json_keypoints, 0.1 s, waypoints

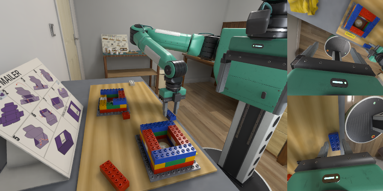R 387 -167 34, 0 0 -100, -99 17 0, 46. L 455 134 259, 0 0 -100, 0 -100 0, 110. Base. Camera 799 264 389, -47 -77 -42, -86 51 3
{"right": {"points": [387.2, -166.5, 154.2, 419.7, -172.4, 34.2, 354.4, -161.3, 34.2]}, "left": {"points": [454.8, 133.6, 379.1, 454.6, 68.7, 259.1, 454.6, 198.7, 259.2]}, "base": [0.0, 0.0, 0.000]}

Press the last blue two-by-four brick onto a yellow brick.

{"right": {"points": [387.3, -166.4, 146.2, 400.0, -169.2, 26.2, 374.1, -164.5, 26.2]}, "left": {"points": [454.7, 133.2, 379.4, 454.6, 68.3, 259.3, 454.6, 198.3, 259.4]}, "base": [-0.1, 0.1, 0.000]}
